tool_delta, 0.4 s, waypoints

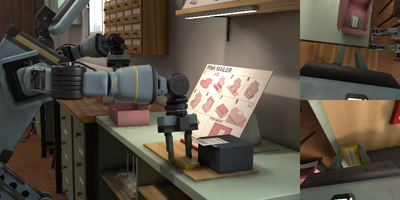R 90 336 1113, 8 98 -20, 92 1 40, 47. L -149 186 1952, 14 87 -48, -96 0 -27, 32. Base. Camera 362, 0 15 99, 100 0 0

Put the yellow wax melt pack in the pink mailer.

R503500487500500500497 L500500500 B500500500
